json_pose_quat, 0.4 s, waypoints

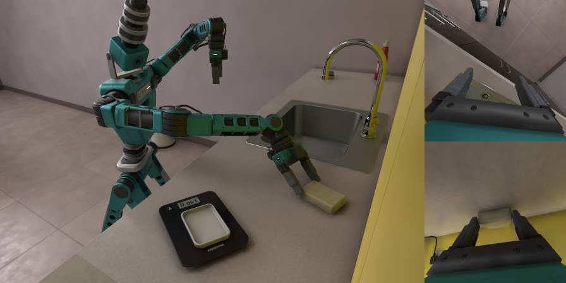R 718 -365 972, 52 -50 -69, 69 73 0, 73. L 395 110 1168, 0 0 -100, 0 100 0, 94. Camera 559 -1098 1508, -15 87 -47, 99 14 -5
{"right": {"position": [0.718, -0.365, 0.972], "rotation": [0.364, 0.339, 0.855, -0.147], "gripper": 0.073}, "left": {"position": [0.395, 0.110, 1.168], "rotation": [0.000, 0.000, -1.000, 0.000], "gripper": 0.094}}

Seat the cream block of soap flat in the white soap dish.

{"right": {"position": [0.628, -0.375, 0.973], "rotation": [0.363, 0.339, 0.855, -0.148], "gripper": 0.068}}
